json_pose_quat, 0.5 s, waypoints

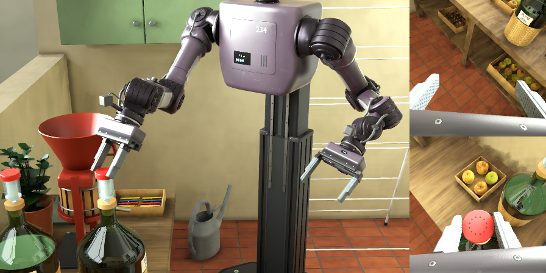R 743 -29 409, 66 -3 -75, -4 -100 0, 44. L 314 340 296, 75 -23 -62, -17 -97 15, 110. Base. Camera 1549 873 940, -75 -56 -35, -59 80 -1
{"right": {"position": [0.743, -0.029, 0.409], "rotation": [0.006, 0.935, -0.020, 0.354], "gripper": 0.044}, "left": {"position": [0.314, 0.340, 0.296], "rotation": [0.106, 0.898, -0.047, 0.426], "gripper": 0.110}, "base": [0.000, 0.000, 0.000]}

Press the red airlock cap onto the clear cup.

{"right": {"position": [0.743, -0.030, 0.393], "rotation": [0.009, 0.939, -0.019, 0.345], "gripper": 0.059}, "left": {"position": [0.316, 0.340, 0.295], "rotation": [0.106, 0.898, -0.047, 0.425]}}
